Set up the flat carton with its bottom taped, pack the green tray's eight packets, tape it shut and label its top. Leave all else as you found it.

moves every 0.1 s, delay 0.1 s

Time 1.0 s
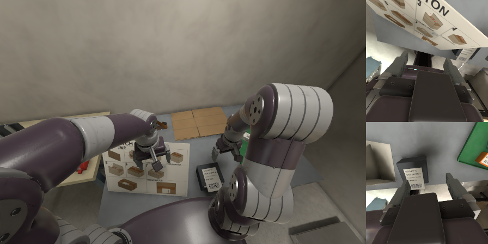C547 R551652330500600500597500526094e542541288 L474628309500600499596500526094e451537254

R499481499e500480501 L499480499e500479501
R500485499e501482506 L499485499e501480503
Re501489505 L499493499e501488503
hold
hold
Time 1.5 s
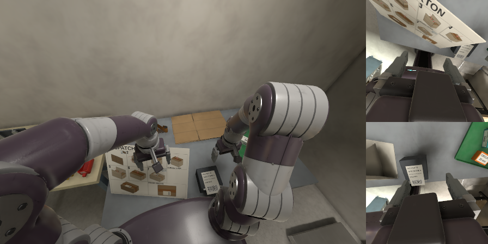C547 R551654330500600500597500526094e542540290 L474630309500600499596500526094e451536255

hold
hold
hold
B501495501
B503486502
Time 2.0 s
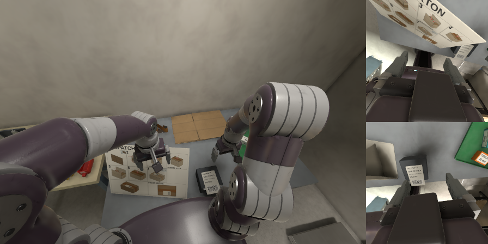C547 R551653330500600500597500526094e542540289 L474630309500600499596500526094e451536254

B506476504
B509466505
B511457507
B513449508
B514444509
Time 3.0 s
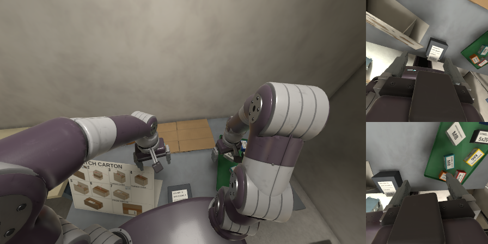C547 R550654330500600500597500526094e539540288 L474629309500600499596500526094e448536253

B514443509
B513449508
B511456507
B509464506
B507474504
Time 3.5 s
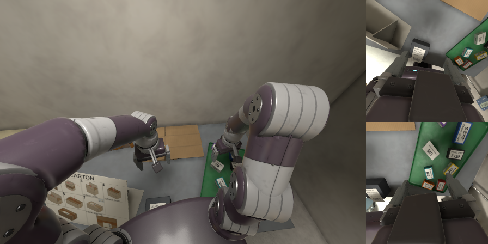C547 R550654329500600500597500526094e539540288 L473630309500600499596500526094e448536253

B504484503
hold
hold
hold
hold
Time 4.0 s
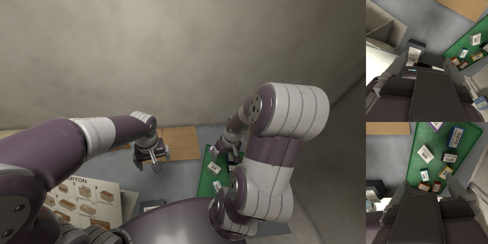C547 R550653330500600500596500526094e542540289 L473629309500600499596500526094e451536254

hold
hold
hold
hold
R495500503500502500484 L499502501501503502488
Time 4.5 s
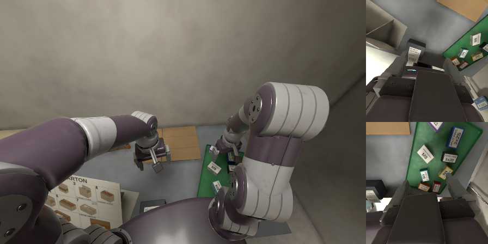C547 R551653330500600500597500526094e542540289 L474630309500600499596500526094e451536254

R478507522502510502500 L497518513507518511500
R459514542504519504477 L496534527513534520486
R450518552505525506500 L498541535515541522500
R448518554504527508484 L500541536516541521488
R447518553503529510500 L501541534514540518500
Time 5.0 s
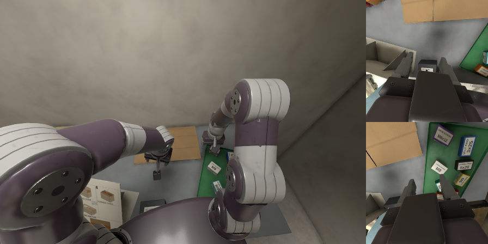C547 R534660348495600505600505497049e538545302 L472644321478595523594527481057e458539264

R446517552503531511484 L503540531511540515487
R446516552502533512500 L505541530508538513500
R446516552500533513485 L506542529506536512488
R447517552498534514500 L506542528502535510500
R447516553497534515484 L505542527498534509500
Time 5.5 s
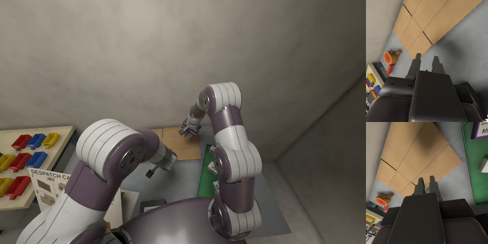C547 R506670376482597512578522442016e527560322 L475667338481583552552553433032e470555280

R446516553496534516500 L504543526495533509500
R446516552495534517500 L504541524493531508500
R446516552494534517500 L502525514495519505500
R450514548493531516500 L500508504498507501500
R469507529496519511500
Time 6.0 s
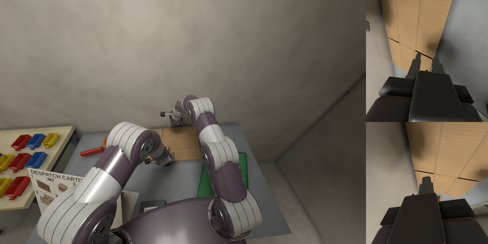C547 R478680404465592518521527406000e516584337 L477686349495587549508550414032e469572294

R489501509500507505500
R498497501
hold
R500499500
hold
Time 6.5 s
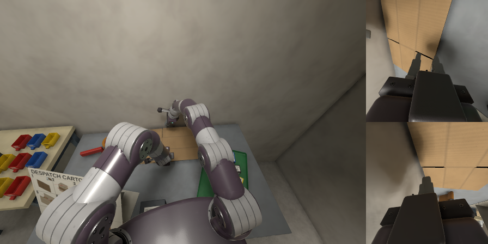C547 R473681410461590521508526404000e513594341 L477686349496587550508550414032e468572295

R500515500 L500510500
R501542501 L501531501
R501552501 L501540502
R501542501 L500533502e505529513
R500526499 L500522500
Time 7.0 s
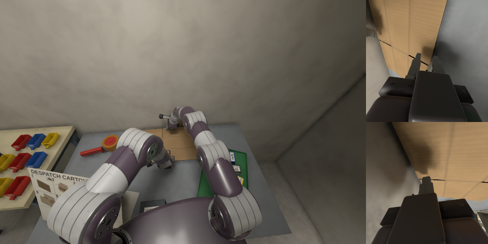C547 R473697410461590520508525404000e513606343 L477699350496587549508549413032e470582298

R500515498 L500516498
R500507498 L500509498
R500506498 L499504499
R500506498499500500500
hold
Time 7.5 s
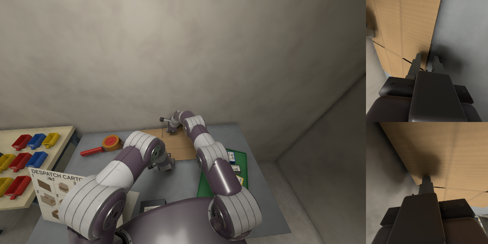C547 R473702412461589522508527404000e513613344 L477704351496587550508550414031e471588302

hold
R500505498 L499499502
R500504498 L499496504
L499495507
L499497508
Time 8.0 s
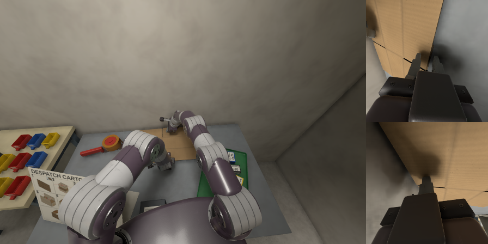C547 R473702411461589521508526404000e513613344 L477704352496587549508550413032e470588302

L499498508
L499498507
L499494504
L500488504
L500480506
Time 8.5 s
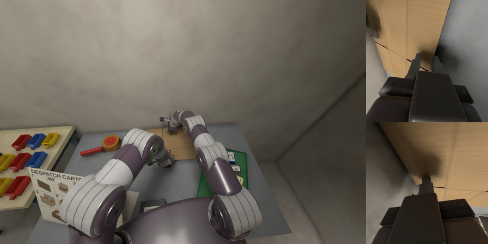C547 R473702412461589522508527404000e513613344 L476702355496587549508549413033e470587303

L499472509
L499465515
L498464522
L498468529
L497475534
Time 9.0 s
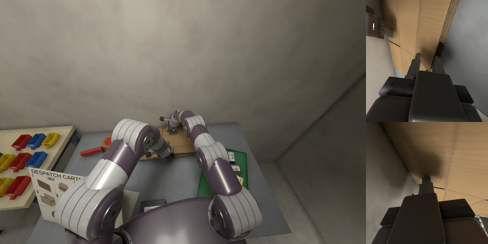C547 R473701413460589523508528404000e513613344 L476687361496588548507548413033e468576302

L497484533
L498493528
L498504518
L499512510
L500516505
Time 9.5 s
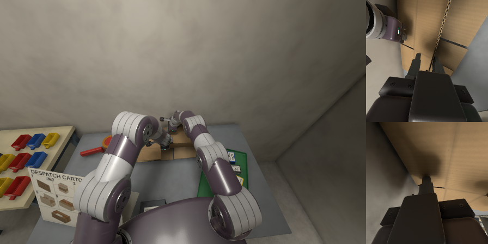C547 R473702412461589522508528404000e513612344 L475684372496587548507549413033e466574308

L500516503
L501514495
L501511487502500501479
L501507487
L501504490
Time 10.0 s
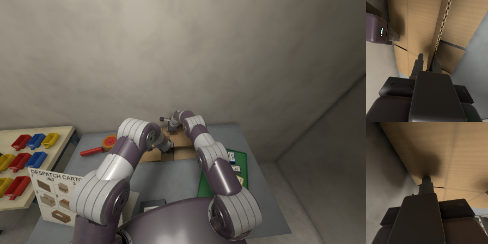C547 R473702412461589522508527404000e513612344 L475692369496587549507550413012e467581308

L501502495
hold
hold
L499499499500500500488
hold
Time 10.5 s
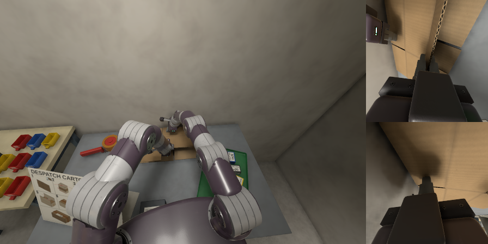C547 R473702412461589522508527404000e513612344 L475693367496586550507550414007e468582306

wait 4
R500503495 L500498499
R500500495e500499500 L500495499e500495503
R500494495 L500490499e500490503
R500488496e500489500 L500485499e499486502
R500482498e500485500 L499482498e499483501
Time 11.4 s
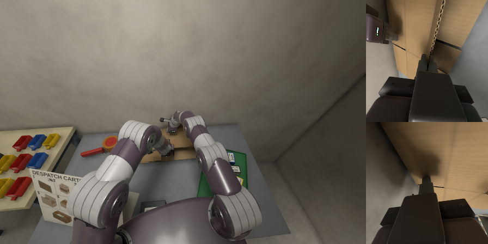C547 R473704410461590521508526404000e513613343 L476694367496586550507551414007e468582306

R500476498e500480500 L499477498e499478502
R500472498e500476500 L499473498e499474502
R500469499e500473500 L500470498499500500500e499472501
R500471499e500475500 L500472498e499474501
R500476498e500479500 L500476499e499478501
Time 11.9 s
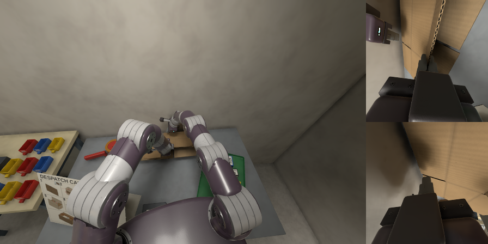C547 R473702410461590521508526404000e513610343 L476692367496587550507550414007e468579306

R500478499e500481500 L499479499e499480501
R500478499e500481500 L499478499e499480501
R500477498e500481500 L500477499e500479501
R500479498e500482500 L500478499e500480501
R500478499e500482500 L500478499501500500500e500480501
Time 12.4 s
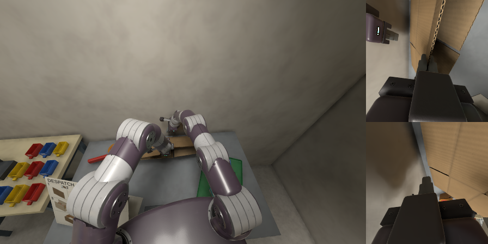C547 R473702410461590521508526404000e513611343 L475692367496587549507549413007e468580306

R500477498e500481500 L500477499e499479501
R500477498e500480500 L500476499e499479500
R500478499e500482500 L500478499e499480501
R500479498e500483500 L500479499e499481501
R500480499e500484500 L499480499e499482501
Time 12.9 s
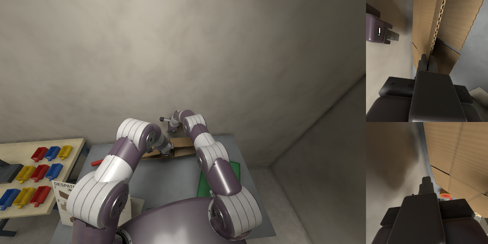C547 R473702410461590521508526404000e513611343 L476692367496587550507550414007e468580306

R500481498e500484500 L499480499e499482501
R500480498e500483500 L500480498e500482501
R499478499e500482500 L500479498e500481501
R500478498e500482500 L500478499e499480501
R500479498e500482500 L500478499e499481501
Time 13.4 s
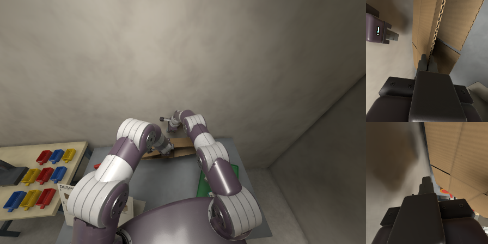C547 R473702410461590521508526404000e513611343 L475692367496587550507550414007e468580306

R500479498e500483500 L500479499e499481501
R500481498e500484500 L500480499e499482501
R500484499e500487500 L499484498e499486502
R500489498e499492501 L499489499e500490502
Re499497500 L500494499
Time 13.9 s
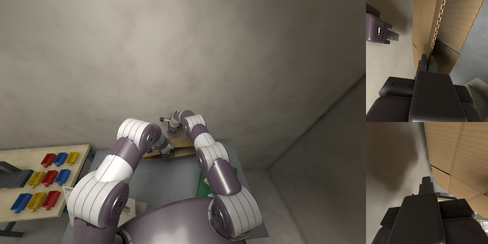C547 R473702410461590521508526404000e513612343 L476692367496587550507550414007e468580306

hold
hold
hold
hold
R519484485499499497510 L499498496498499499500
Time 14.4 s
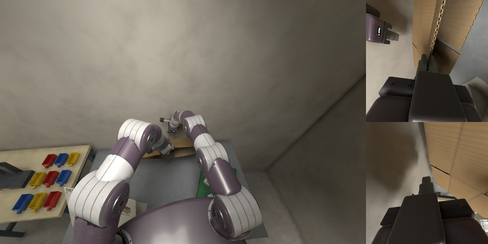C547 R473703410461590521508526404000e513612343 L476693367496587550507550414007e468581307

R538470472498497494500 L500498493495498499500
R541467469498496494500 L501498490492497499500
R537472472497497494500 L502497488491497498500
R533476476497497494504 L501498489491497498500
R526480479497497495500 L501498491491498498500
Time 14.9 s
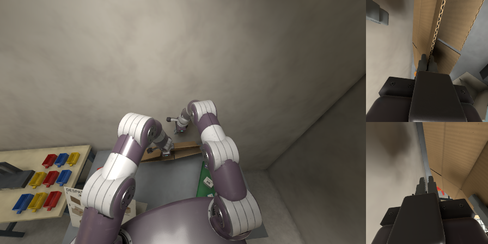C547 R490690398468593517515522404014e519590340 L476693363496593538512538408007e468578310

R522483482498498496500 L500498492492498498500
R521484484498498496500 L501497492493498498500
R522483482498498496505 L502497490492497498500
R527481475498497494500 L502497487489496498500
R532479467497497493506 L503497483485496497500
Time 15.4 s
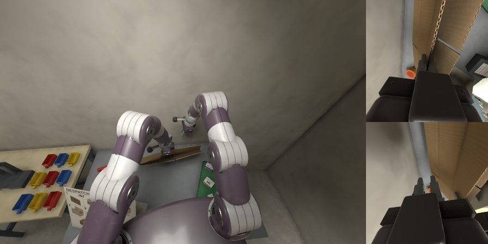C547 R505680387475596512521518404019e526573333 L477692358497598518519519404007e467576310

R532481460496496492500 L504497482484496496500
R527487456496495491506 L503497483484495496500
R522494454496495490500 L501497487488496497500
R517500452496495489507 L500498491492498498500
R515502450495495489500 L500499494496499499500
